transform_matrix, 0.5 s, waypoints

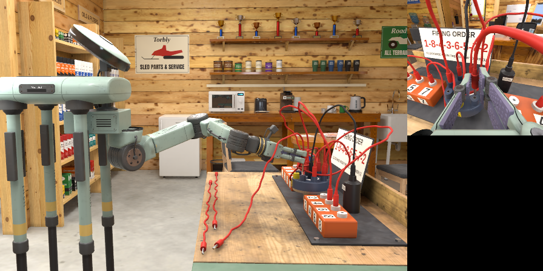R 873 -54 185, 94 23 -26, 24 -97 0, 15. Base. Camera 563 -1467 432, -3 99 -12, 100 3 0
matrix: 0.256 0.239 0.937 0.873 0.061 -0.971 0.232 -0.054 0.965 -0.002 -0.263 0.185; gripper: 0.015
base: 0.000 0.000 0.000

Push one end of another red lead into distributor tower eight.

matrix: 0.254 0.240 0.937 0.875 0.060 -0.971 0.232 -0.051 0.965 -0.003 -0.261 0.167; gripper: 0.000
